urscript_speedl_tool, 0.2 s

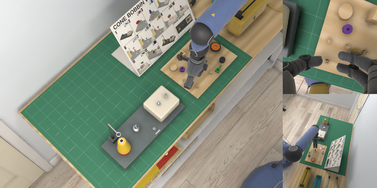R 152 1469 766, -1 100 0, 46 1 89, 32, tips 0 -28 159, 15 27 160, -15 26 160. Base. Camera 2366, -5 90 43, 100 6 0

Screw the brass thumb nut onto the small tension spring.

speedl(in_tool([0.007, 0.060, -0.037, 0.00, 0.01, 1.58]), a=5)
rq_move(202)
set_thumb([0.000, 0.000, 0.000])
set_index([0.000, 0.000, 0.000])
set_middle([0.000, 0.000, 0.000])
set_base([0.000, 0.000, 0.00])
